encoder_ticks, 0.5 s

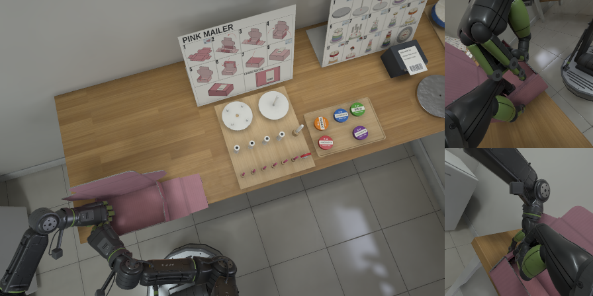R joints 26 9 -53 115 -2 -68 33, 452 81 93, 35 22 -91, 79 45 41, 0, tips 21 44 80, 18 45 123, 6 44 75, -10 40 66, -22 39 60. L joints 61 27 -66 72 92 -75 -65, 506 87 27, 2 6 -100, 18 98 7, 5, tips 16 -40 123, 19 -60 126, 4 -59 126, -13 -57 121, -28 -57 109. Torso joints 472. Base. Camera 381 -335 1050, 21 -7 -97, -35 -94 0
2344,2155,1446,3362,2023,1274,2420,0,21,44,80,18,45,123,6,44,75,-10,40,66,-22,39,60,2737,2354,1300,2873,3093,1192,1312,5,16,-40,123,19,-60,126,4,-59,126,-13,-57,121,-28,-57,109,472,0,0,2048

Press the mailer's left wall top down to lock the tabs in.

2344,2155,1445,3363,2022,1273,2420,0,22,44,81,18,47,125,6,44,75,-10,40,66,-22,39,60,2736,2355,1300,2875,3091,1194,1315,14,15,-35,123,17,-66,126,4,-65,126,-13,-62,121,-27,-63,109,472,0,0,2048
